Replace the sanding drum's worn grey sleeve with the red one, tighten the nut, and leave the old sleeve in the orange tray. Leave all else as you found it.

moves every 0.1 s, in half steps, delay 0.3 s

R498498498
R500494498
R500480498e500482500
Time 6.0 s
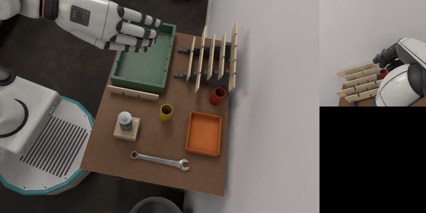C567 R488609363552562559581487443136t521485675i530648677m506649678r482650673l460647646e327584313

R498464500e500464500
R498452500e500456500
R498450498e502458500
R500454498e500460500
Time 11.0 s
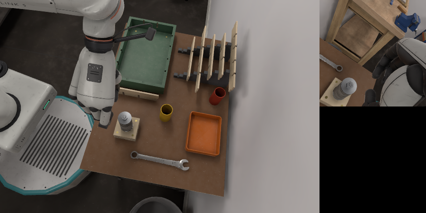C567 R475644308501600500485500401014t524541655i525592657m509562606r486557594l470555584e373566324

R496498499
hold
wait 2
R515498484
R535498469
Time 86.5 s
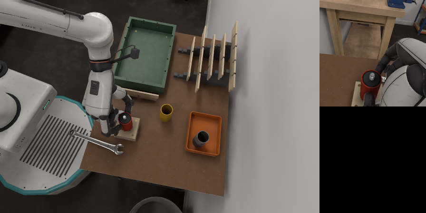C567 R482669306542589481460499409025t524535655i524597656m509564589r485561579l469560572e376567327

Rt500500501m500500509r500498508l500499505
R498492500t501501499i501499498m500499508r500500506
R498474500m500499507r500501505l501500502
R498458502500504498500i500499498r500500503l501500502
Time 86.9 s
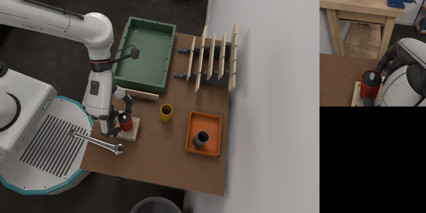C567 R482669306542589481460499409033t522529659i522604661m509563596r486559584l469557577e376567327

R492452509498512500500r500500503l501500502
R489460518498520500500r500500502l500500502
R486478524498528500500
R484496526496534497500l500499502
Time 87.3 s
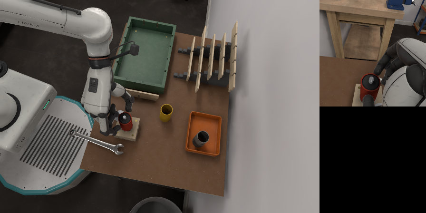C567 R482664306542589481459500409031t523530658i523603659m509562605r486558592l469557581e374566326

R485502528496534497500l501499501
R486502526498534500500l501499501
R484502526498534500500
R486514522498532500500
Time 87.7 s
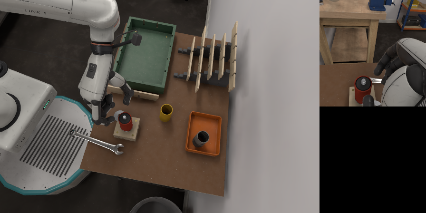C567 R479658311538588471441499419031t523530658i523603659m509562605r486558593l469556583e378567329

R492542513498526500500
R497566504498518500500
R501580492500510500500
R502574488
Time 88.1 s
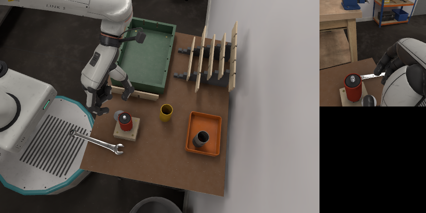C567 R475659316530587460423498436031t523530658i523603659m509562605r486557594l470555584e387571333

R502558490
R501534494
hold
R498500498
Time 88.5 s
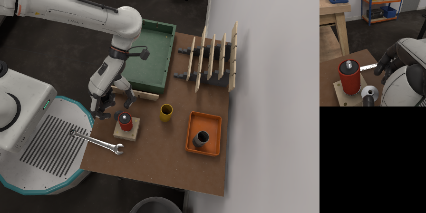C567 R476676315526586457417497444031t523530658i523603659m509562605r486557594l470555584e397575336

hold
hold
R498512500
R498524500
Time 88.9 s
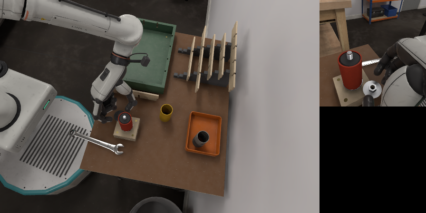C567 R476680315527586457418498443031t523530658i523603659m509562605r486557594l470555584e399576336

R498524500
R498518500
hold
R498502500
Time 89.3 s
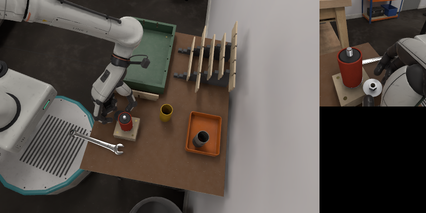C567 R476683315527586457418497443031t523530658i523603659m509562605r486557594l470555584e400577336

hold
Rt501505497i501495498
hold
Ri501496498
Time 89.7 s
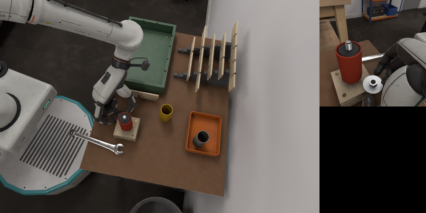C567 R476686315527586457418498443031t523530658i523603659m509562605r486557594l470555584e401578337

Rt500502499i500497499
Ri501494500
Rt500501500
Rt501505500i500499500
Rt500503500i500499499m500500499
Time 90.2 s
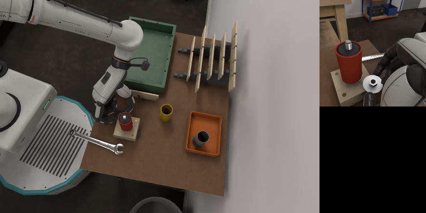C567 R476686315527587458418498443023t524535655i524598657m509562605r486557594l470555584e401578337

Rt500504499i500498498m500500496r500500496l500501497
Rt500502499i501496498m500499495l501500496
Rt500503499m500500495r500500496l501501496
Rm500500495r500500496l501501497
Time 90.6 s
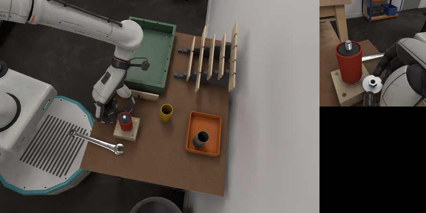C567 R476686315527587458418498443020t524537655i524595657m509562605r486557594l470555584e401578337

Rm500500496r500500496l500501497
Rm500500496r500501496l500501497
hold
R498490500m500501498r499501498l500501498
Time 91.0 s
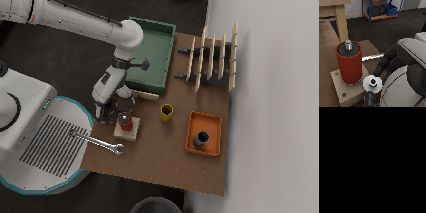C567 R476686315527587458418498443020t524537655i524595656m509562598r486557588l470557579e401578337

R496476501
R495454503r499501498
R493430505
R493412505
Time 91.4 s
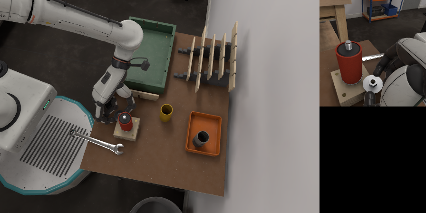C567 R476685315527587458418498443020t524537655i524595656m509562595r486558585l470558577e401578337

R495400503500500500500
R509414485
R525446458
R536476443
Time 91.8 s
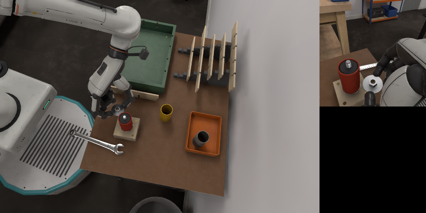C567 R475671316527587458418498443020t524537655i524595656m509562594r486559584l469558576e394574335

R533494449
R520500467
R507500485
hold
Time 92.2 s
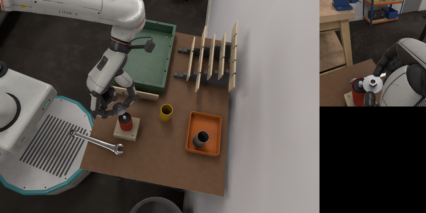C567 R480658310527587459418498443020t524537655i524595656m509562594r486559584l469558576e393573332

hold
hold
R498500500
R498504500
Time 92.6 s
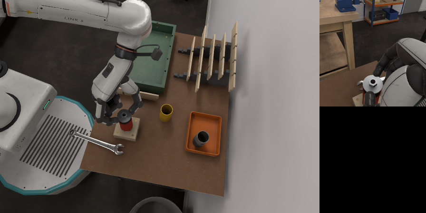C567 R483658305527587458418498443020t524537655i524595656m509562594r486559584l469558576e395574331

R498506500
R498506500
R498506500
R498504500
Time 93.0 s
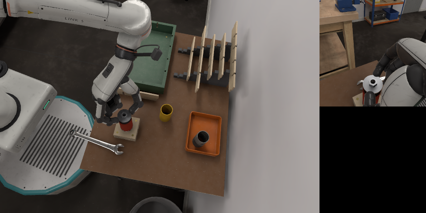C567 R483659305527587458418498443020t524537655i524595656m509562594r486559584l469558576e395574331

R498504498
R498504498
R498504498
R498504500
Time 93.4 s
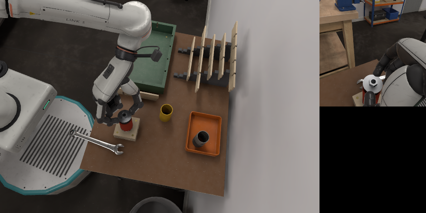C567 R483660306527587458418498443020t524537655i524595656m509562594r486559584l469558576e396574331

hold
hold
hold
Rt501501499i500498500
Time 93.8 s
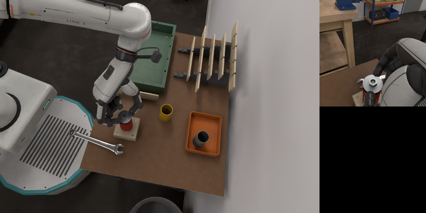C567 R483661305527587458418498443020t524537655i525595656m509562594r486559584l469558576e396574331

Rt500501500i500499500
Rt500499500i500501500
Rt499498500i500502500
Rt499497500i500503500
Rt499497500
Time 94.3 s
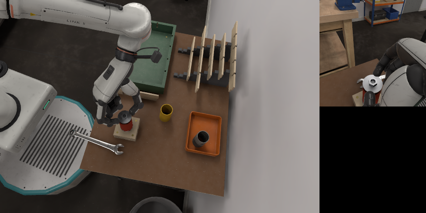C567 R483661306527587458418498443021t524536655i524595656m509562594r486559584l469558576e396574331

Rt496493508i498509508m500500504r500499503l500499502
Rt496490515i497513518m500499507l500500504
Rt499488519i498516520m500500508l501498507
Rt502488514m500500506r500500503
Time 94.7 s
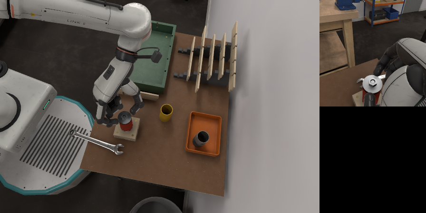C567 R483662306527587458418498443026t523533655i524598656m509562595r486559584l469558576e396574332

Rt502493507i500504504m500500504r500500503l501498504
Rr500500503
Rt502499500r500500503l501500502
Rt502499500r500500503
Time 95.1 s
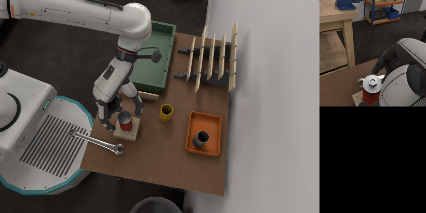C567 R483662306527587458418498443049t522518676i522616678m509562603r486558588l469556582e396574332

Rt499499500r500500503
Rm500500501r500500503
R496490501
R495474505500498498500r500500501
